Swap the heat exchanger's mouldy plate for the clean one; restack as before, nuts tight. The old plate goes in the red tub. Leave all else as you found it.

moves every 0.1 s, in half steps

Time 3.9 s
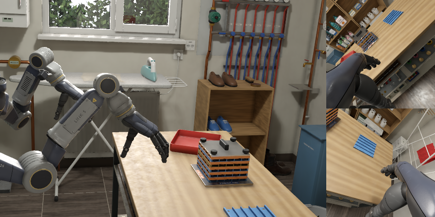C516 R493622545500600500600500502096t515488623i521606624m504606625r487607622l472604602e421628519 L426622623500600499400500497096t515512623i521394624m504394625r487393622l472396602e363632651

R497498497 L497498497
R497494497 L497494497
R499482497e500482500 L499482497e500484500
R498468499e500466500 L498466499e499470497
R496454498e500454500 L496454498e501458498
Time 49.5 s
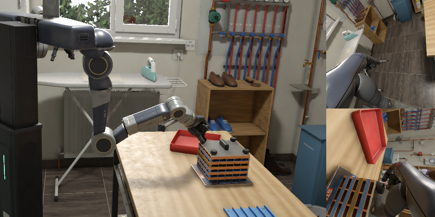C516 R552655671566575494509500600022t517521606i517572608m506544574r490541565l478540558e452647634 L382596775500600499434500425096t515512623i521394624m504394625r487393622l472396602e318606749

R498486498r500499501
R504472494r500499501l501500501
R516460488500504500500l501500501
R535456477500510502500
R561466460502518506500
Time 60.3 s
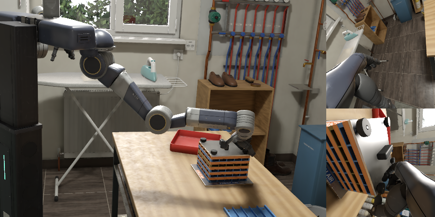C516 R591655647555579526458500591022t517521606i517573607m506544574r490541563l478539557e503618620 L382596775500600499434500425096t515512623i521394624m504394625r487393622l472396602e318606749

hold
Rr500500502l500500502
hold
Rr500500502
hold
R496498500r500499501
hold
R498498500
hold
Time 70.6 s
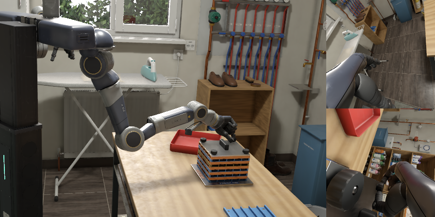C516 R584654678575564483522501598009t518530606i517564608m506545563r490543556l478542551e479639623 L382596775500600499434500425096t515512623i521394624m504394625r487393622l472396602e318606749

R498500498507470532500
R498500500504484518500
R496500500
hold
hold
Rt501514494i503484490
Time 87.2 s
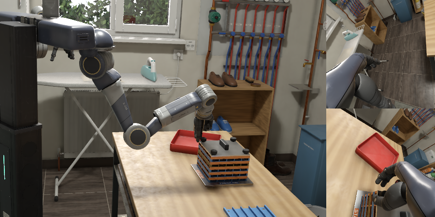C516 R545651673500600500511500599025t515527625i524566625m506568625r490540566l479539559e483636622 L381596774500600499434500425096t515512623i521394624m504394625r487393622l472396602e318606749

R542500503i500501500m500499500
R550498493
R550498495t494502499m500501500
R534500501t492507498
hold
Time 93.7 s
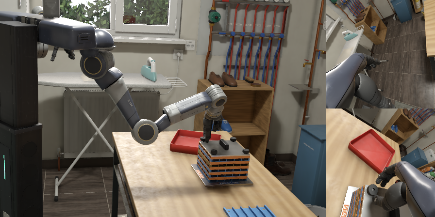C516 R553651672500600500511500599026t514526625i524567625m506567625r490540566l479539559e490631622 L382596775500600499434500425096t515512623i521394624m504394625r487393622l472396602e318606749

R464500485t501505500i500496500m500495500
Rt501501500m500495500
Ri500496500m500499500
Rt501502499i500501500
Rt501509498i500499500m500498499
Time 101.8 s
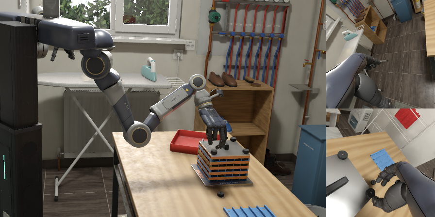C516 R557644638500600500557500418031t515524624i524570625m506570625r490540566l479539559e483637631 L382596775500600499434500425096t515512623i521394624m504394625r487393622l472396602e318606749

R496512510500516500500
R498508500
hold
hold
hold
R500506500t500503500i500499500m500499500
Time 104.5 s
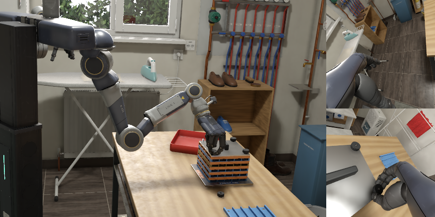C516 R557652639500600499575500433016t519531624i523563625m506560624r490540559l479540553e476641629 L382596775500600499434500425096t515512623i521394624m504394625r487393622l472396602e318606749

R500500500502468500500t499535484
R502498500500466498500m500486493r500501499
R502498500500466498500t496534484l500501499
R502498502500466500500
R502498502500466500500t495535483m499488493r499501499l500501499
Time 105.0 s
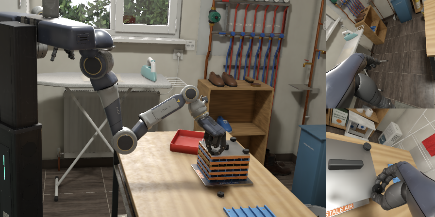C516 R557652638500600500591500459015t521531624i525563625m506559624r490541557l478541551e471642627 L382596775500600499433500425096t515512623i521394624m504394625r487393622l472396602e318606749

R502500502500466500500
R500498502502466498500
R500498500502468498500
R502498500500468500500t496534484i496481492m501487493r500501500
R502498500500466500500
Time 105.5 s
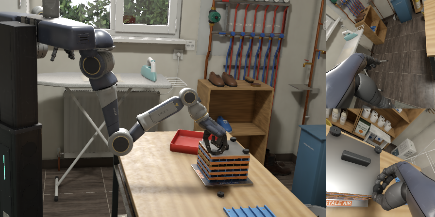C516 R558652639500600500599500488015t519531624i524563625m505560624r490542556l478542551e469643625 L382596775500600499434500425096t515512623i521394624m504394625r487393622l472396602e318606749

R500498500500466500500
R500498500500466500500t495534484m500487494
R500500500502466500500
R500498500502466500500
R500498500500466500500e506494482
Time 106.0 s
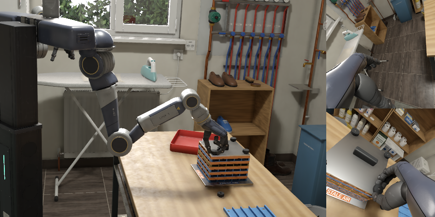C516 R558652639500600500598500519016t518531624i523563625m506561624r490543556l478542551e469643623 L382596775500600499434500425096t515512623i521394624m504394625r487393622l472396602e318606749

R500500500500466500500
R500500500500468500500
R500498500500468500500t495534484
R500500500502466500500
R500500500502466500500
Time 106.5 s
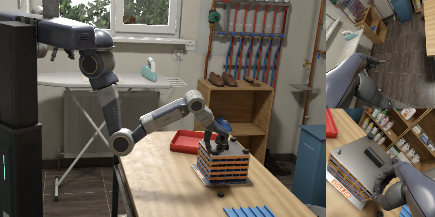C516 R558652639500600500588500547016t517531624i523562625m506561625r490543556l478542551e471641619 L382596775500600499434500425096t515512623i521394624m504394625r487393622l472396602e318606749

R500498500500466500500
R500498500500466500500
R500500498500466500500
R500500498500468500500
R500500500502468502500
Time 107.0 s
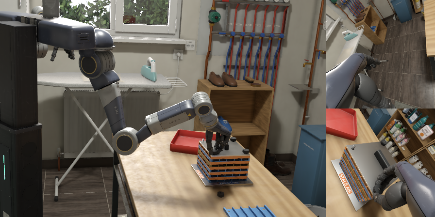C516 R558652639501600499570500571016t516531624i523562625m506561625r490543556l478542551e476639616 L382596775500600499434500425096t515512623i521394624m504394625r487393622l472396602e318606749

R500498500502466502500
R500500500500466500500
R500500500500466500500
R500498500500466500500
R500500500500464500500
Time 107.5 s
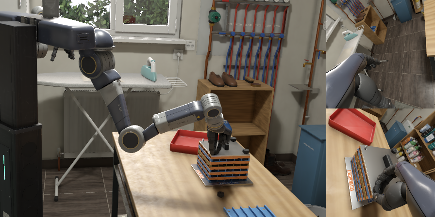C516 R558652639501600500545500589016t516531624i523562625m506561625r490543556l478542551e481635613 L382596775500600499434500425096t515512623i521394624m504394625r487393622l472396602e318606749

R500500500500454502500
R500500500500442502500
R500500500500434500500
R500500500500438500500
R500500500500460502500
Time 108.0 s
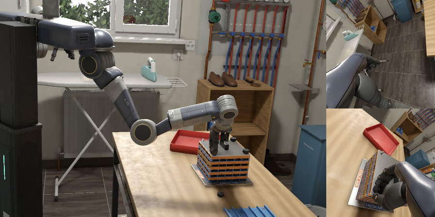C516 R558652639501600500496500600016t516531624i524562625m506561625r490543556l478542551e492626610 L382596775500600499434500425096t515512623i521394624m504394625r487393622l472396602e318606749

Rt496535483i497482493
hold
hold
R500500500500472500500e520478492
R500500500500448500500
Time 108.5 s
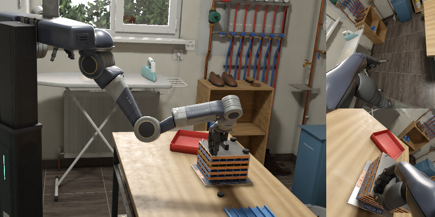C516 R558652639500600500487500599016t514531624i523562625m506562625r490543556l478542551e495623609 L382596775500600499434500425096t515512623i521394624m504394625r487393622l472396602e318606749

R502500500500456500500
R502500500500476500500t499526489i498486495m500488495
Rt499509498i499495499m500496499
Rt500499500i500501500m500501500
R500500500t500498500i500502500m500502500
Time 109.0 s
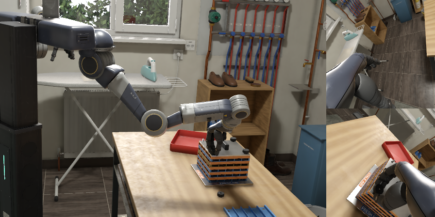C516 R558652639500600500461500592018t514530624i524563625m506563625r490543556l478542551e499619609 L382596775500600499434500425096t515512623i521394624m504394625r487393622l472396602e318606749

R500500500t499497500i500503500m500503500
Rt499497500i499504500m500504500
hold
hold
R496500498500506500500i500502500
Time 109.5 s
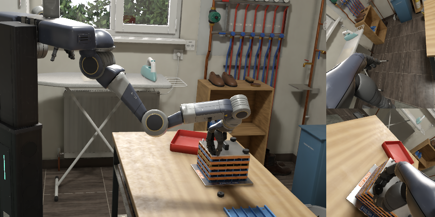C516 R558652639500600500461500592026t513526624i523568625m506568625r490543556l478542551e499618610 L382596775500600499434500425096t515512623i521394624m504394625r487393622l472396602e318606749

R496500498500540500500
R498500500500576500500
R498500498500592500500
R498500498500596500500
R498500498500596500500
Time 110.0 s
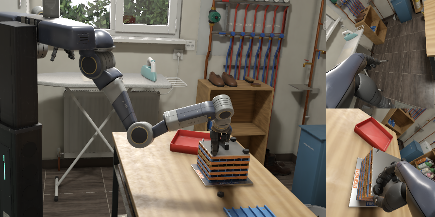C516 R558652639500600500525500597027t513526624i523569625m506568625r490543556l478542551e486631611 L382596774500600499434500425096t515512623i521394624m504394625r487393622l472396602e318606749

R498500500500594500500
R498500500500594500500
R498500498500596500500
R498500498500596500500e455524531
R498500500500594500500
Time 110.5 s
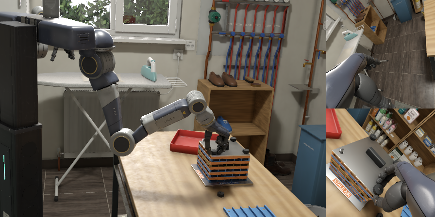C516 R558652639500600500591500541027t513526624i523569625m506568625r490543556l478542551e471642620 L382596775500600499434500425096t515512623i521394624m504394625r487393622l472396602e318606749

R498500500500594500500t500499500i500499500r500499501l500499501
R498500500500596500500i500498500r500499504
R500500500498596502500t501499500i500499500r500499504l501497503
R500500500498588502500l501499505
R500500500498556500500r500498504l501499503
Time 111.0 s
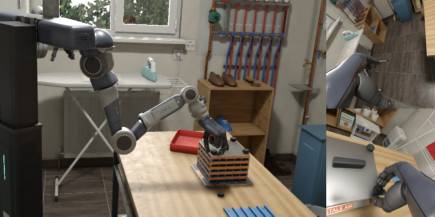C516 R558652639500600500590500456027t514525624i523568625m506568625r490542560l478539554e472642627 L382596775500600499434500425096t515512623i521394624m504394625r487393622l472396602e318606749

Rm500501500r500498504l500500502
R498500498l500500502
R498498498500500500500r500500502
Rr500500502
Rl501500502
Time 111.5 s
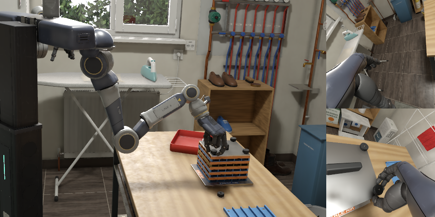C516 R558652639500600500586499448028t514525624i523568625m506569625r490540565l478539558e473642628 L382596775500600499434500425096t515512623i521394624m504394625r487393622l472396602e318606749

Rr500501502
hold
Rt501504500i501496500m500496500l500500501
hold
Ri500496500m500495500
Rt500498500i500496500m500495500
Ri500496500
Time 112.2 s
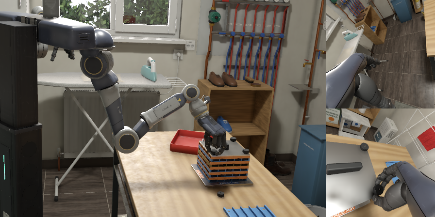C516 R558652639500600500586499448022t515526624i524563625m506563626r490541567l478539559e473642628 L382596775500600499434500425096t515512623i521394624m504394625r487393622l472396602e318606749

Rt501500500i499500500m501500500
Rt501508499i499498499m500497499r500500498l500500499
Rt501516496i499494498m500494497r500500497l501500497
Rt502520494i499491497m499491496
Rr500500497
R500500498500486500500i498490497m500491496r500500497l501500498
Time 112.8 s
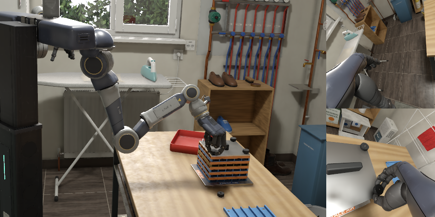C516 R558652639500600500586500449017t515530624i524562625m506562625r490540563l479539556e473642628 L382596775500600499434500425096t515512623i521394624m504394625r487393622l472396602e318606749

R500500498500460500500t501518495l500500498e484504484
R500500498502430502500r500500497l500500498
R500500500502406502500m500492497r500500497l500500498
R500500500500392500500
R500500500500388498500t497518494r500501497l500501498
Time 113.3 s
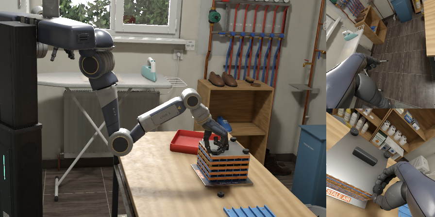C516 R558652639499600499597501524017t518529624i523563625m506561625r490540559l479540553e469642622 L382596775500600499433500425096t515512623i521394624m504394625r487393622l472396602e318606749

R498500500502388498500
R498500500502388500500e549468453
R498500500500402500500r500501498l500501499
R498500500502428500500
R498500500502456500500t498509498i499495499m500496499r500501500
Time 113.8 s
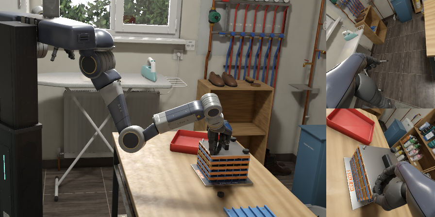C516 R558652639499600500546500589017t517529624i523563625m506561625r490542556l478541551e481635613 L382596775500600499434500425096t515512623i521394624m504394625r487393622l472396602e318606749

Rt500499500i500499500m500499500r500499501l500499501
R498500500500496500500t500498500i500501500m500501500
R498500500500498500500t500497500i500503500m500503500
Rt499497500i500504500m500504500
hold
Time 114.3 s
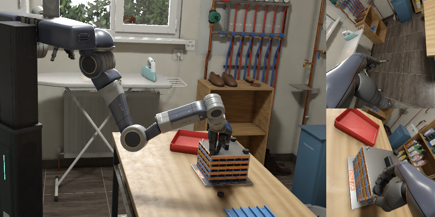C516 R558652639499600500542500591025t517525624i523566625m506565625r490541557l478540552e482634612 L382596775500600499434500425096t515512623i521394624m504394625r487393622l472396602e318606749

Rt500499500i500503500
Rt500501500
Rt500501500i500502500
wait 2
R513498478t500501500i500499500m500499500
R519498464i500499500
R498498482m500500499
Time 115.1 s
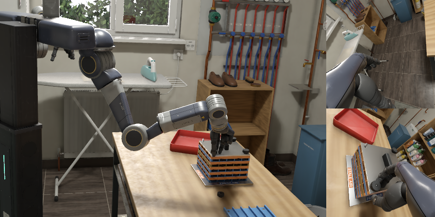C516 R560652636500600500542500591027t517526624i524571626m506565625r490541557l478540552e484632611 L382596775500600499434500425096t515512623i521394624m504394625r487393622l472396602e318606749

R470500507m500501500
R454500515i499493499
R450500517i500492499
R467500531i500492499m501496499
R497500538i500498500m501491498
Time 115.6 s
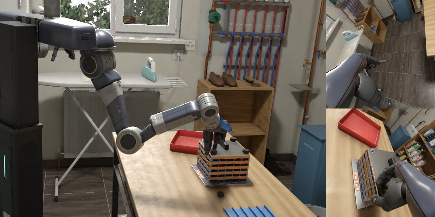C516 R553651640500600500542500591025t517526624i523565625m506568626r490541557l478540552e478637613 L382596775500600499434500425096t515512623i521394624m504394625r487393622l472396602e318606749

R526500517i500501500m500497499r500500502l501500501
R540502489500500500500t499500500i500503500m500501500r500498503l501499504
R547500477t498500500r500500505l501499503
R547498475r500500504
R525498465r500501503l500500502
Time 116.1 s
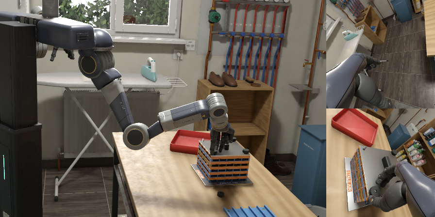C516 R562651639499600500543500590030t520521625i523566625m506567625r490540562l479539556e486632612 L381596775501600499433500425096t515512623i521394624m504394625r487393622l472396602e318606749

R493500462t492506499e490500482
R468500481t498502499r500500502
R456498509t500501500r500500502l500500502
R445498521t502500500i501497500
R447498521i501493499
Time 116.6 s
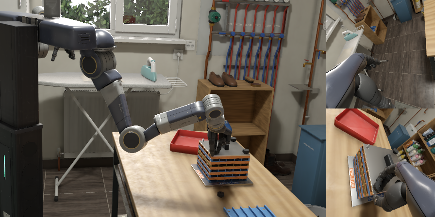C516 R556651637501600500543499590029t514527624i523571626m506571626r490540565l478539558e480635612 L382596775500600499434500425096t515512623i521394624m504394625r487393622l472396602e318606749

R471500529i500495499
R505500536i500499500m501493498
R530500517i500501500m500498499
R540500489l500500501
R545500477r500500501
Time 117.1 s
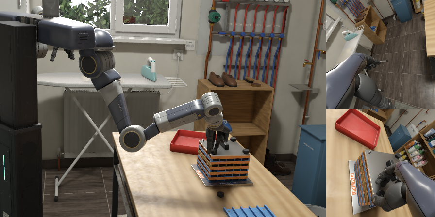C516 R557652642499600500542501591026t521525624i524567625m506567625r490540565l478539559e482634613 L382596775500600499433500425096t515512623i521394624m504394625r487393622l472396602e318606749

R545498475t493501500m500501501
R525498467t491506499
R493500462
R468498481t500501500
R456498511
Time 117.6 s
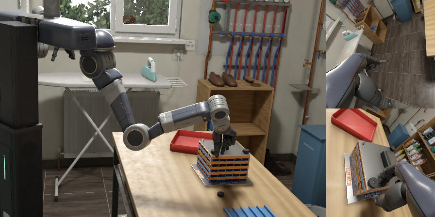C516 R561651635500600500542500591027t514526624i523570626m506568626r490540566l478539560e484633611 L382596775500600499433500425096t515512623i521394624m504394625r487393622l472396602e318606749

R445498521
R448498519t501500500i500494499
R473500529i500496500
R505500536i500499500m500493498
R530500515m500497499e524484493
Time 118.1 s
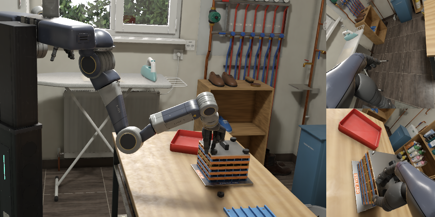C516 R553651643500600500542500591025t515526624i524566625m506568626r490540566l478539560e479637614 L381596775500600499434500425096t515512623i521394624m504394625r487393622l472396602e318606749

R540500487i500501500m500499500
R545500477m500501500
R547498477
R523498469t493506499
R491500462t496505499
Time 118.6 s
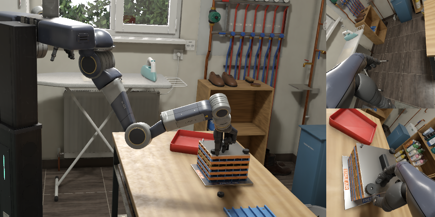C516 R563651638499600500542500591027t515525625i524567625m506567625r490540566l478539560e486631611 L382596775500600499434500425096t515512623i521394624m504394625r487393622l472396602e318606749

R466498481t499501500
R456496511t501500500
R447498521
R450498519i500493499
R473500529
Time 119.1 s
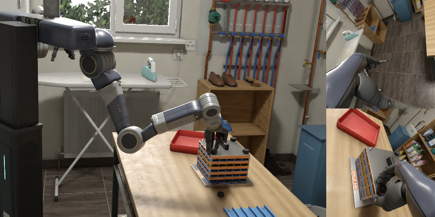C516 R553651639500600500542500591029t515526624i524568625m506573626r490540566l478539560e479636612 L382596775500600499434500425096t515512623i521394624m504394625r487393622l472396602e318606749

R505500536i500499500m500493499
R530500517
R540500489i500501500m500499500
R545500477m500501500
R547498479t494502500
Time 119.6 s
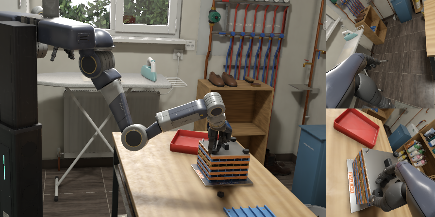C516 R559651641499600500542501591031t521521625i524567625m506567625r490540566l478539560e484633612 L382596775500600499433500425096t515512623i521394624m504394625r487393622l472396602e318606749

R534498489t492507499
Rt496506499
Rt499501500
Rt501500500
hold
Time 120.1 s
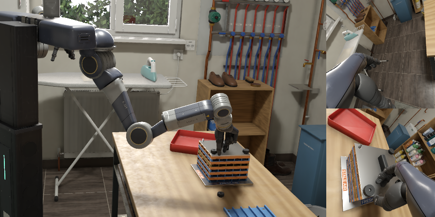C516 R564651640500600500542500591025t514527624i524567625m506567625r490540566l478539560e487631612 L382596775500600499434500425096t515512623i521394624m504394625r487393622l472396602e318606749

Rt501499500
R494500488
R483500468
R471500471
R462498497
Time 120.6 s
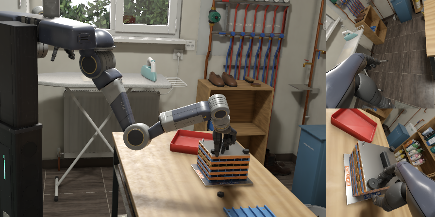C516 R561651635500600500542500591027t515526624i523569626m506567625r490540566l478539560e484632611 L382596775500600499433500425096t515512623i521394624m504394625r487393622l472396602e318606749

R454500517
R446500519i500494499e466524505
R459500525i500493499e476516505
R489500536i500498500m501493498
R519500526
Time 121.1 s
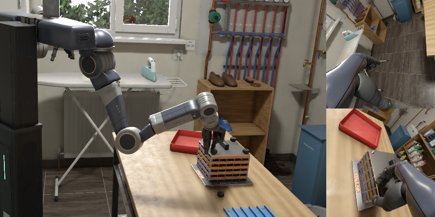C516 R553651642500600500542500591026t515526624i524566625m506568625r490540566l478539560e478637613 L381596775500600499434500425096t515512623i521394624m504394625r487393622l472396602e318606749

R536500501i500501500m500499500
R544500481i500501500
R549498477t498501500
R535498473t493505499
R505500462t495507499
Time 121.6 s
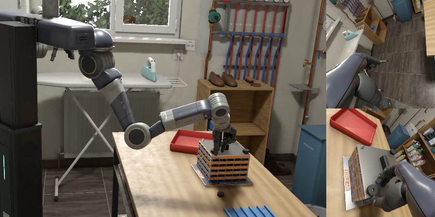C516 R563651639500600500542500591027t515524625i524567625m506567625r490540566l478539560e486631611 L382596775500600499434500425096t515512623i521394624m504394625r487393622l472396602e318606749

R477500469t499503499
R462496497t501500500
R452498517
R446500519i500494499
R459500523i500494499
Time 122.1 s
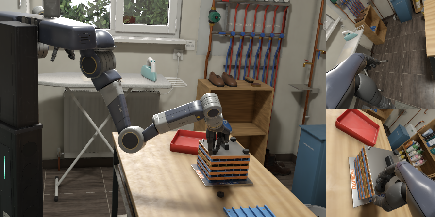C516 R555651638501600500542500591029t515526624i524568626m506573627r490540566l478539560e479636612 L382596775500600499434500425096t515512623i521394624m504394625r487393622l472396602e318606749

R489500536i500498500
R519498528m500495498
R536500501i500501500m500499499
R542500481
R547498477m500501501
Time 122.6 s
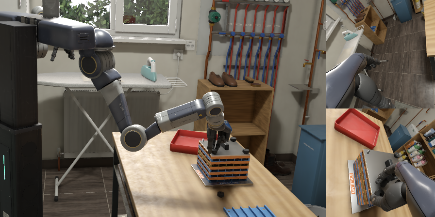C516 R558651641499600500542501591029t522522625i524567625m506567625r490540566l478539560e483634613 L382596775500600499433500425096t515512623i521394624m504394625r487393622l472396602e318606749

R537500471t492504499
R507500462t493507498e500492482
R479500469t498503500
R460496497t501501500
R452498519
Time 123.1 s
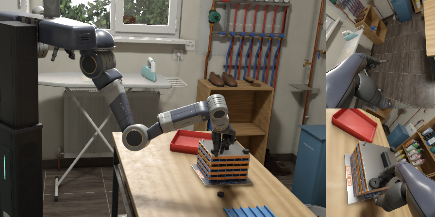C516 R560651636500600500543500590028t514527624i523573626m506567626r490540566l478539560e483633610 L382596775500600499434500425096t515512623i521394624m504394625r487393622l472396602e318606749

R445500521t501499500i501494499
R459500523i500494499
R489500534i500498500m501494498
R519498528m500495498
R536500501i500501500m500499499
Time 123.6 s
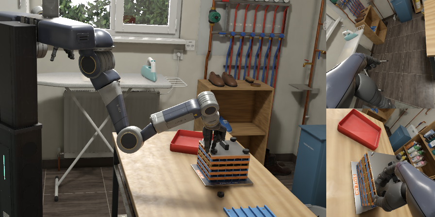C516 R554651643500600500542500591025t515526624i524566625m506567625r490540566l478539560e480636613 L381596775500600499434500425096t515512623i521394624m504394625r487393622l472396602e318606749

R542500481
R549498477
R537500471t493505499
R505500462t496507499
R477498469t499502500
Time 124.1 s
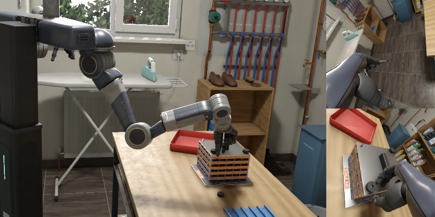C516 R563651636499600500542500591026t514526624i524567625m506567625r490540566l478539560e486631611 L382596775500600499433500425096t515512623i521394624m504394625r487393622l472396602e318606749

R460496497t501500500
R452498517
R448500517i500494499
R463500521i499495499m500497500
R493500534i500499500m500494499e500502504
